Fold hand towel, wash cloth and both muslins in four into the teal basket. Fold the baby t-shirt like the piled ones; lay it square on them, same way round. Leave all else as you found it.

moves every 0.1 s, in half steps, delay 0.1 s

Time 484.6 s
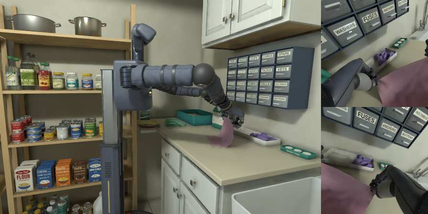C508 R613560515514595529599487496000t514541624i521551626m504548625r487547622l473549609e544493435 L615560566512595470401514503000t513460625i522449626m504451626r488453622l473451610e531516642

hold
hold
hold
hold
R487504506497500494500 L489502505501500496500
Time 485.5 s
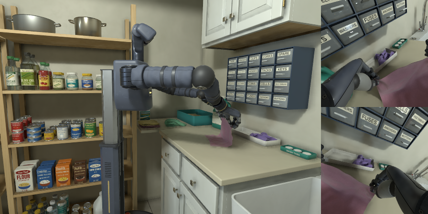C508 R609562517520594527598480495000t514541624i521551626m504548625r487547622l473549609e543496435 L612561568518594470402520504000t513460625i522449626m504451626r488453622l473451610e527516645

R465518508498502484500e500520504 L469518508502502484500
R465520508496502486500e498532500 L468520506500502486500
R465524506496502486500e499536504 L468524506500500486500
R464528504498502486500e499534506 L466528502500502486500
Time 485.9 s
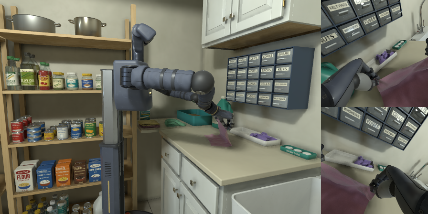C508 R602565519531592525595469494000t514541625i521551626m504547625r487547622l473549609e543501435 L605565570528591471405531506000t513460625i522449626m504451626r488453622l473451610e520518649

R464530502498502484500 L468528502500502486500
R464532502498502486500 L470532502500502486500
R466534504498502486500 L470534502500502486500
R468534504498502486500 L472534503500502486500
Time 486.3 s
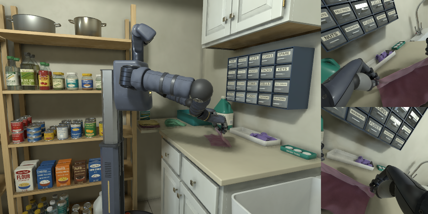C508 R595571519542588523591459493000t514541625i521551626m504547625r487547622l473549609e543509436 L599571570537588471409541507000t513460625i522449626m504451626r488453622l473451610e513523651

R472534503497502488500e498534516 L474534503501500488500
R474534501497502488500e498530518 L478532501501500488500
R476532503499502488500 L480534500501500488500
R478534501499502490500 L480534500501502490500
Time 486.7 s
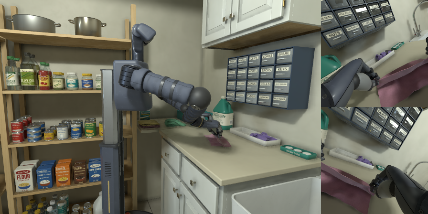C508 R589578520550584521586450493000t514541625i521550626m504547625r487547622l473549609e542517439 L593578571546584471413549507000t513460625i522449626m504451626r488453622l473451610e507527651

R482532500497502492500 L482532502499502492500e486516498
R484530502497502492500 L486528502499500492500e489516495
R486526504499502492500 L488526501501500492500e489516495
R492516501 L494516501
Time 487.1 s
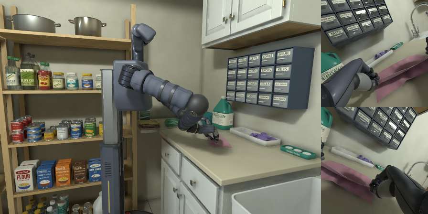C508 R585585520556581519583444493000t514541625i521550626m504547625r487547622l473549609e540524442 L590585571551581470417555508000t513460625i522449626m504451626r488453622l473451610e504532651

hold
hold
hold
L498500500
hold
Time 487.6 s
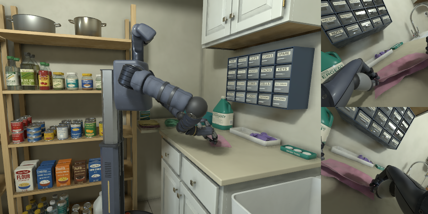C508 R584587520558580518582443492000t514541625i521550626m504547625r487547622l473549609e540526443 L589587571553580471418557508000t513460625i522449626m504451626r488453622l473451610e503533650

L498500500
R498500502 L492500501
R496502502 L486502504
R495502505 L484502504
R495502505 L486500502
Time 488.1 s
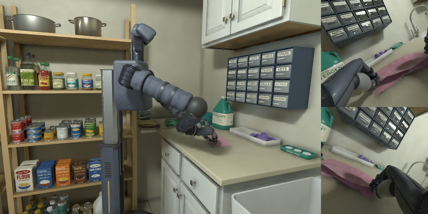C508 R584587521558580518582443492000t514541625i521550626m504547625r487547622l473549609e540526443 L587587572552580471418557508000t513460625i522449626m504451626r488453622l473451610e502532651

L492500501
hold
hold
Rt502515494i499490496m500497498 Lt503483494i498509496m500505497r500499500l499499500
R500500500t502506497i499498498m500504499r500506500l499506501 Lt503492497i499501499m500498499r499493500l498493501
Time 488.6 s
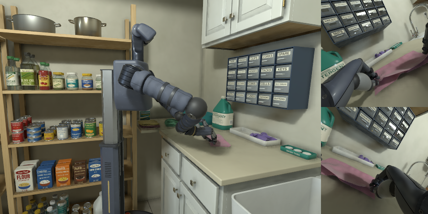C508 R583588521558580518582443492000t514541625i521550626m504547625r487547622l473549609e540527443 L586587572552580471418557508000t513460625i522449626m504451626r488453622l473451610e501532651

Rt501493499i500510500m500511500r499517502l499513501 Lt502506499i499490500m500487499r500487501l498486501
Rt501485500i499512499m501514500r499518500l499516500 Lt502514499i500486500m501484499r500481500l500481500
Rt501484501i499516500m501517501r501511499l500514499 Lt501516500i500485500m501485500r500485500l501487499
Ri500510500m500511500r501507499l501508499 Lt500510500i500491499m500492500r500492499l501493499
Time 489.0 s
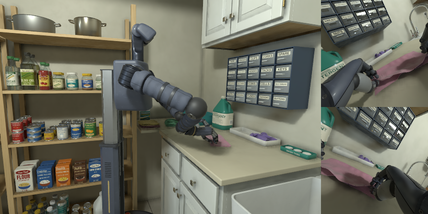C508 R583588521558580518582443492007t515536624i521558625m504557625r486561623l472561610e540527443 L586587572553580471418557508008t515464624i521441626m504440625r487440622l471438611e501532651

Rt500497500l501505500 Lr500497500l501497499
Li500499500r500499500
Rl500501500
hold
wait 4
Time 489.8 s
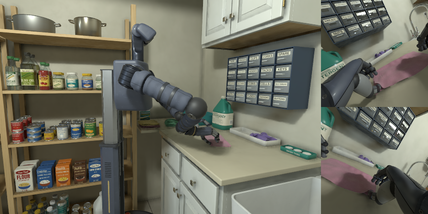C508 R583588521558580518582443492027t515526624i521568625m504568625r487568622l472570609e540527443 L586587572553580471418557508027t515474624i521432626m504432625r487432622l473430609e501532651

R486498498 L485500506
R471496496e498502498 L471498512
R463494495e498502496 L465492512
R465490494e497500494 L467490510
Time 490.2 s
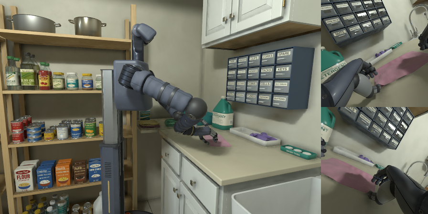C508 R579587521558580518582443492027t515526624i521568625m504568625r487568622l472570609e540527443 L582587573552580471418557508027t515474624i521432626m504432625r487432622l473430609e500530653

R471488492499502506500 L475488509500496504500
R479486491498502512500 L483486506503490512500
R483482490496502515500 L488480503506488515500
R482476488496502515500 L488476503506488515500
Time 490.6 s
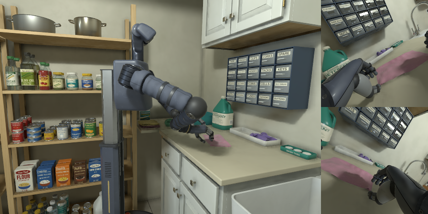C508 R573585519553583517585447492027t515526624i521568625m504568625r487568622l472570609e539526441 L577584575550583474415552505027t515474624i521432626m504432625r487432622l473430609e498526655

R484472488496502517500 L488474503506488515500
R490470485496502517500e506468483 L490470503506490515500
R494470485496502515500e506466483 L494468503506490513500
R498468484496502515500e502468484 L496470502506490513500
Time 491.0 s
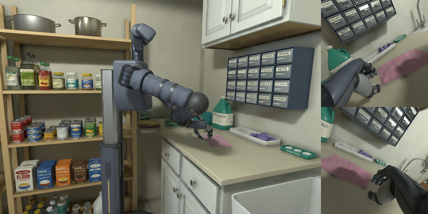C508 R570579516543589513590457492027t515526624i521568625m504568625r487568622l472570609e540521437 L574578576542589482409542500027t515474624i521432626m504432625r487432622l473430609e499523656

R500470484498502512500e500470482 L500470500506490513500
R502472486497502510500 L500472498505492509500
L500482498503496506500
R502494498
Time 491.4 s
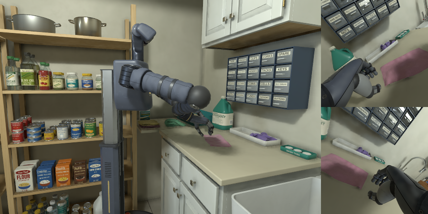C508 R570573513536593511593465492027t515526624i521568625m504568625r487568622l472570609e540515433 L574573577535593488406535495027t515474624i521432626m504432625r487432622l473430609e502522655

hold
hold
R499492490500500502500t500494500i500506500m500506500r500506500l500506500 L503496496500492502500t500509500i500491500m500491500r500491500l500491500
R497486478499502504500 L509492491501482506500t500513500i500487500m500487500r500489500l500487500
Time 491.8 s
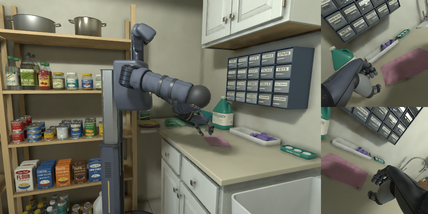C508 R570572513535593510593465492027t515526624i521568625m504568625r487568622l472570609e540514433 L574572577535593488406534494027t515474624i521432626m504432625r487431622l473430609e503522655

R498482470499502506500l500505500 L512490484501476508500r500489500
R498482468499500506500 L512490484501474510500
R500478468497500506500 L514490484501474510500
R500476468497502506500e488470471 L514490484501472510500
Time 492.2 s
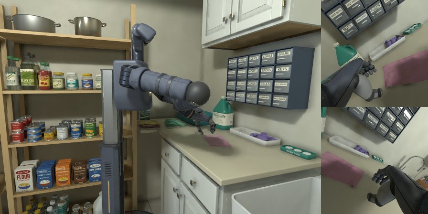C508 R569569506532594509595469492038t515520624i521574625m504574625r487574622l472576609e538511427 L576570574530595494407528478052t515487624i521419626m504420625r487419622l473417609e509530649

R498478468497502506500e486468471 L516492484503470512500e557540442
R500478466497500506500e482472468 L518492482503470512500
R502476464497502506500e479472464 L517494478501468512500
R502476466497502506500e482468470 L517496476501468512500
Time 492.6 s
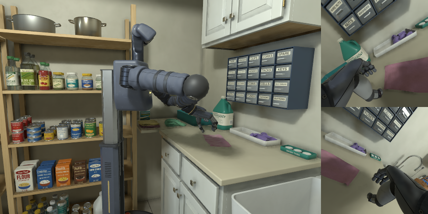C508 R569564499527596506596474491039t515520624i521574625m504574625r487574622l472576609e535504420 L580569571523597501412521458053t515487624i521419626m504419625r487419622l473417609e520539637

R503480473497500506500e483476474 L514498482501474508500
R501486480e486482484 L510500485499482504500
R502488484499502504500e488486485 L509498477496488502500e554456483
R502488486e488488487 L508500483499484504500e585396500
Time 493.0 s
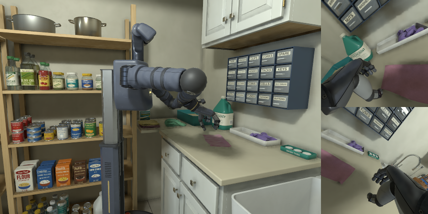C508 R569560493523597505597477491039t515520624i521574625m504574625r487574622l472576609e531499415 L582569566516599504419516443053t515487624i521419626m504419625r487419622l473417609e528544626

R505482477499500504500 L515500492499474506500e583386490
R504480469497500506500 L520504485497466508500e570410467
R504476467497500508500 L521504475497464508500e562430450
R504476467497500508500 L521504471497464506500e551446443
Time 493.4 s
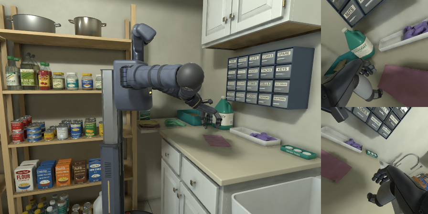C508 R570556488519598503598481491039t515520624i521574625m504574625r487574622l472576609e527495411 L585569563511599505432512428053t515487624i521419626m504419625r487419622l473417609e545524622

R506476467497502508500 L520506469495464507500e541462440
R508476469497502508500 L522508469495464509500e531476444
R510476470497500508500 L521510471495466509500e525482444
R510476468497500508500 L519510471497466506500e520488449
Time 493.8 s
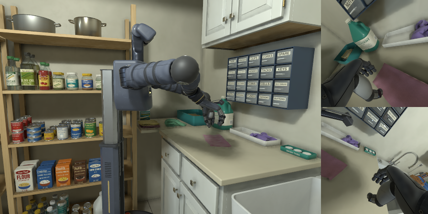C508 R571551481513599501599487491039t515520624i521574625m504574625r487574622l472576609e522490406 L590571556504600504454506412053t515487624i521419626m504419625r487419622l473417609e554515609

R510476467499500506500 L519514471497468504500e516492452
R510478467499500506500 L517520472496468502500e514494450
R510478467501500506500 L517526472496468500500e512498448
R510478468501500506500 L515532474496470500500e510498450
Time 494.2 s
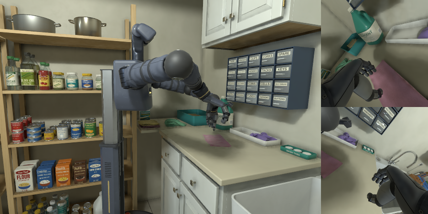C508 R574546474508600500599492491039t515520624i521574625m504574625r487574622l472576609e516486402 L593575550501600502477502403053t515487624i521419626m504419625r487419622l473417609e558513598

R510480470501500506500 L513538478496474500500e507500457
R511482474499500508500 L510540485498476500500e502510464
R509486477499500508500 L505544489498484500500e497520474
R508490481501500508500 L501546494
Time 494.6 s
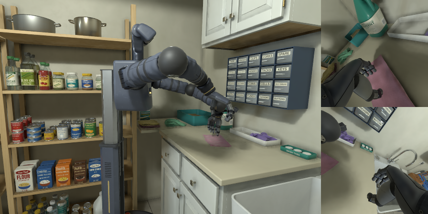C508 R576542468503600500600497491039t515520624i521574625m504574625r487574622l472576609e511484399 L596583546500600500496500400053t515487624i521419626m504419625r487419622l473417609e560514588

R504492487 L502534498
L500514498
hold
hold
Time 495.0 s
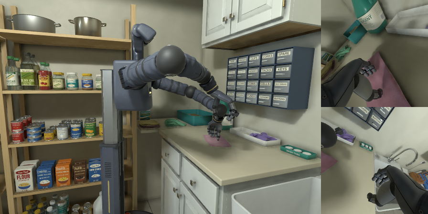C508 R576541465500600500600500491039t515520624i521574625m504574625r487574622l472576609e510484398 L596589545500600500497500400053t515487624i521419626m504419625r487419622l473417609e559517586

hold
L500502502
L500504500
L500506500
L498506500
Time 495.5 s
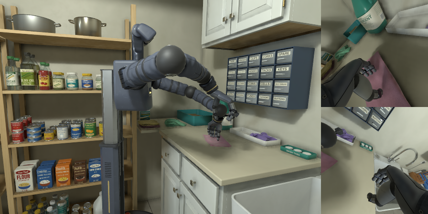C508 R576541465500600500600500491039t515520624i521574625m504574625r487574622l472576609e510484398 L596589545500600500497500400053t515487624i521419626m504419625r487419622l473417609e559517586

L498506500
L500506500
L500506500
L500506500
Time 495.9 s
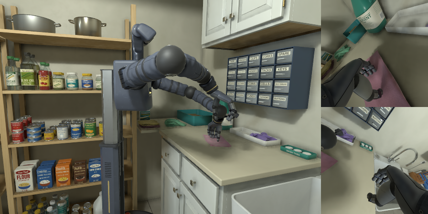C508 R576541465500600500600500491039t515520624i521574625m504574625r487574622l472576609e510484398 L596590545500600500497500400053t515487624i521419626m504419625r487419622l473417609e559518585

R500500500 L500506500
L500506500
L500506500
hold
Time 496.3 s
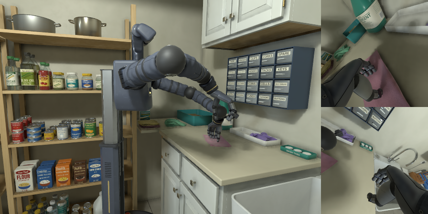C508 R576541465500600500600500491039t515520624i521574625m504574625r487574622l472576609e510484398 L596591545500600500497500400053t515487624i521419625m504419625r487419622l473417609e559519585

hold
Lt500497501i500503500m500502501r500503500l500503500
L500506500t500494500i500505500m500505500r500505500l500505500
Lr500505500l500505500
Li500505500m500505500r500506500l500505500
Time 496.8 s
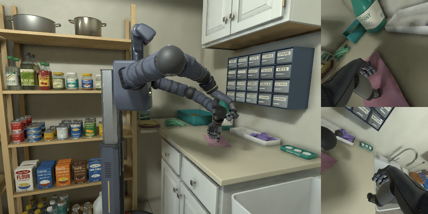C508 R576541465500600500600500491039t515520624i521574625m504574625r487574622l472576609e510484398 L596591545500600500497500400047t515485624i521422625m504422625r487423622l473421609e559519585

Lt500496500i500505500m500505500r500506500l500505500
Li500505500r500506500l500505500
Lt500496500i500505500m500505500r500506500l500505500
Lt500496500i500505500m500505500r500506500l500505500
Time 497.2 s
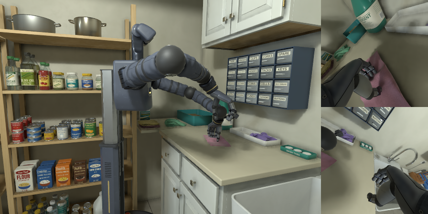C508 R576541465500600500600500491039t515520624i521574625m504574625r487574622l472576609e510484398 L596591545500600500497500400039t515481624i521426625m504428625r487430622l473427609e559519585

Lt500496500i500505500r500506500l500505500
Lt500496500i500505500m500505500r500506500l500505500
Lt500496500i500505500m500505500r500506500l500505500
L498506500t500496500i500505500m500505500r500506500l500505500
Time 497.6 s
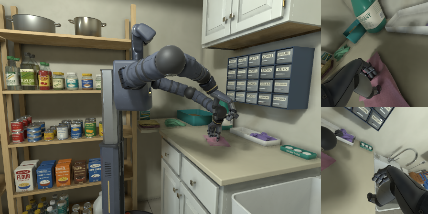C508 R576541465500600500600500491039t515520624i521574625m504574625r487574622l472576609e510484398 L596591545500600500497500400030t515477624i521431625m504433625r487437622l473433609e559519585

Lt500495500i500505500m500505500r500506500l500505500
Lt500495500i500505500m500505500r500506500l500505500
L500506500t500495500i500505500m500505500r500506499l500505500
Lt500495500i500505500m500505500r500506499l500505500
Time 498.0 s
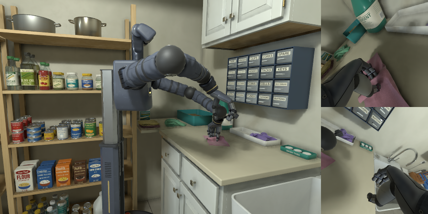C508 R576541465500600500600500491039t515520624i521574625m504574625r487574622l472576609e510484398 L596591545500600500497500400019t515472624i521436625m504440625r487445622l473440609e559519585

Lt500495500i500505500m500505500r500506500l500505500
Lt500494500i500505500m500505500r500505500l500505500
Lt500493500i500506500m500505500l500505500
Lt500497500i500507500m500506500l500505500
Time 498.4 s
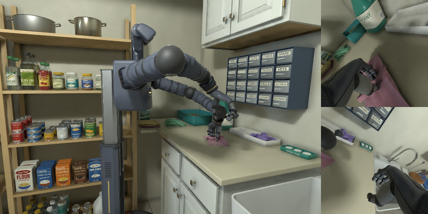C508 R576541465500600500600500491039t515520624i521574625m504574625r487574622l472576609e510484398 L596591545500600500497500400012t515470625i521441626m504444626r487451622l473446609e559519585

Lt500499499i500507499m500506499l500504500
Li500507499m500506500
L500506500i500506499
Li500505499
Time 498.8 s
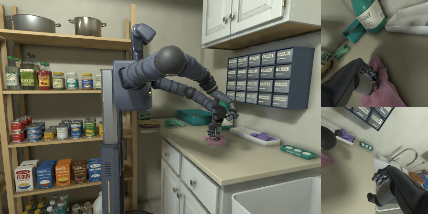C508 R576541465500600500600500491039t515520624i521574625m504574625r487574622l472576609e510484398 L596591545500600500497500400003t515468625i521449626m504452625r487452621l473451609e559519585

Lt500493499i500502499m500501499
Lt501487497i499504498m500502499
Lt502482495i499506497m501503498
Lt502483495
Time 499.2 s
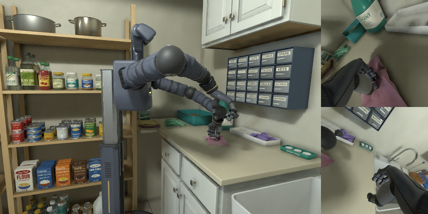C508 R576541465500600500600500491039t515520624i521574625m504574625r487574622l472576609e510484398 L596591545500600500497500400000t515466624i521450625m504453625r487452621l473451609e558519585

L498506502i500508497
hold
L500508502i499508497
hold
L500506502m500505498
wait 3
L500490502
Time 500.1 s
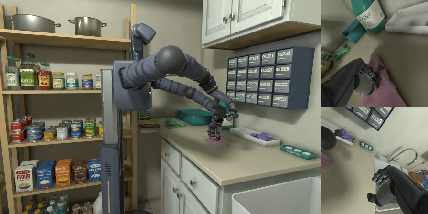C508 R576541465500600500600500491039t515520624i521574625m504574625r487574622l472576609e510484398 L596591545500600500497500400000t515466625i521450625m504452625r487452621l473451609e559519585

L500474502
L500458500
L498452500i499509497
L500448500e509460507
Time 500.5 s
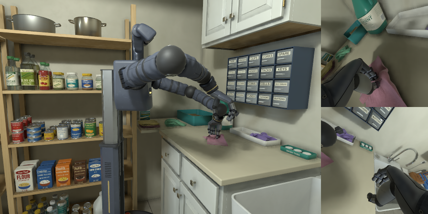C508 R577541465500600500600500491039t515520624i521574625m504574625r487574622l472576609e510484398 L596587545500600500497500400000t515466625i521450625m504452626r487452621l473451609e559517586

L500446502t502484495e511448507
L501446508498498500500t502483495e509448511
L500448514e506448517
L500448520496498500500e505444522
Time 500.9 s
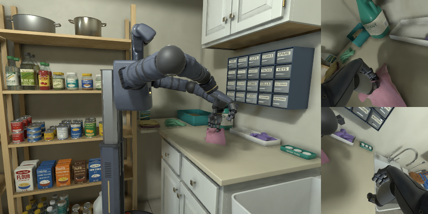C508 R576541465500600500600500491039t515520624i521574625m504574625r487574622l472576609e510484398 L596575546500600499497499400000t515466625i520450625m504452626r487452621l473451609e561507589

L499450526496498500500e501444528
L498454529496498500500e498448532
L498458531496498502500e494446531
L500462530e493444525
